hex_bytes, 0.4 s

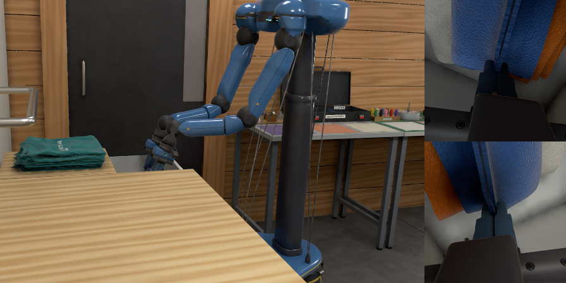R -275 653 2174, -36 92 -13, -87 -38 -30, 6. L -225 646 2025, -36 92 -13, 87 38 30, 6. Base. Camera 1384, 1 23 97, 100 -4 0

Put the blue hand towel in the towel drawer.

8017B5830800800800F3C80683D834800800800FEE800800800
